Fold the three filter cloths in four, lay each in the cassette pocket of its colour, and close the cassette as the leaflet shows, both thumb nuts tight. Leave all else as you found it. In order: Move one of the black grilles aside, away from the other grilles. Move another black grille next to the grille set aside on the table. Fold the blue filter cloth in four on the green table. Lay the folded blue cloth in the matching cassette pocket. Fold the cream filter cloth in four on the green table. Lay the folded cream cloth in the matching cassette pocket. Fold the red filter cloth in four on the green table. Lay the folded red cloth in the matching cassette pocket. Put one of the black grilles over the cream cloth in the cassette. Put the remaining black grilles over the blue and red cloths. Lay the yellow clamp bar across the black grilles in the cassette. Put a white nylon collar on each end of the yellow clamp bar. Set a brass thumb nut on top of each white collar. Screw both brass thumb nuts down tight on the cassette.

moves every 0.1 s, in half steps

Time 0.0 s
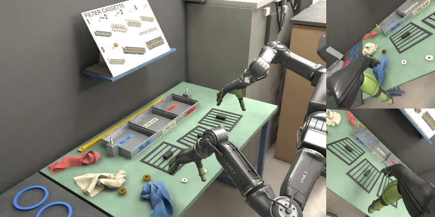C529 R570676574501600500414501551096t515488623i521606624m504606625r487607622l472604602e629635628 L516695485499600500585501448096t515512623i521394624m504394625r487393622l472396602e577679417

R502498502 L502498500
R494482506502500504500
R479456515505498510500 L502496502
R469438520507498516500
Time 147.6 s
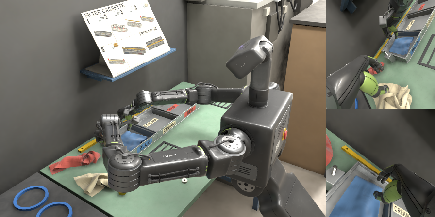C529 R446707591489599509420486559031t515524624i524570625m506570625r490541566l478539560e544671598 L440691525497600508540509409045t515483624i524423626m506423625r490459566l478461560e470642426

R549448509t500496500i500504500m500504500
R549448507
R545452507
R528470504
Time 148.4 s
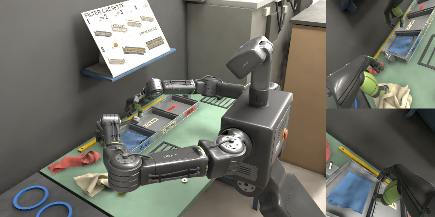C529 R457695593489599509420486559039t515519624i524574625m506574625r490541566l478539560e551667606 L440691525496600508540509409045t515483624i524423626m506423625r490459566l478461560e470642426

R543494517500486502500t500499500m500501500 L468512496500478500500t500499500i500501500
R553496520500482502500 L462514497498474500500
R551496521500482502500 L462514497498474500500
R549496521500482500500 L459516493498474500500t500499500i500501500m500501500
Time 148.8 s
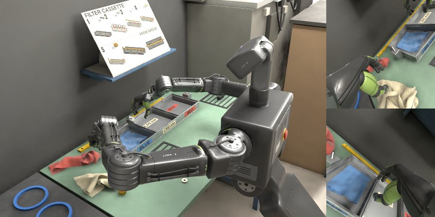C529 R467695596487599508414485549041t515519624i524575625m506575625r490541566l478539560e562669613 L432694525496600507555508417043t515482624i524424626m506424625r490459566l478461560e469643428

R549496519500482500500i500501500m500501500e556496530 L459516493500474500500
R551496519498482500500e558494528 L460514495500474500500t500495499i500503499m500502499l500500499
R551496519500484500500t500499500e560494526 L460514495498474500500t500499500i500501500m500500501l501500500
R549496519500484502500e560498522 L460514495498474500500t500495500i500503500m500502500l500500499
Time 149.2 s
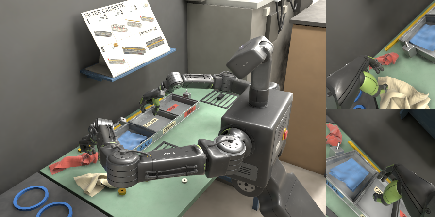C529 R476694600486599506409485539042t515519624i524576625m506576625r490541566l478539560e575668620 L423698523496600506569507428039t515480624i524426625m506425625r490459566l478461559e468644432

R549494521500482502500 L462516495500474500500t500501500i500499500m500499500l501500500
R549494521500482500500 L461516493500474500500t500496499i500502499m500502499
R549496519500482500500t500499500i500501500m500501500 L459514493498474500500t500501500i499500500m500501500
R549496519500482500500 L459514493498474500500i500500501
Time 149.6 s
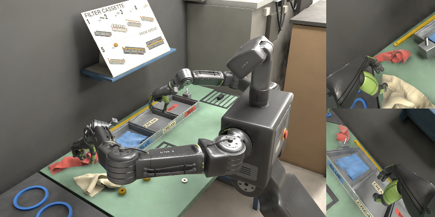C529 R487693605484599505404483524043t515518624i524576625m506576625r490541566l478539560e589667623 L413702522496600504583506445036t515478624i524428625m506426625r490459566l479461559e466645437

R549496519500484502500 L460514495500474500500i500499501m500499501e494498532
R549496519500484502500 L459514493500474500500t500495500i500502500m500502500e494498534
R547494517500484500500 L462512495498476502500t500500501i500501500m500501500e494508534
R531496510500490500500 L478510495498484502500t500501500
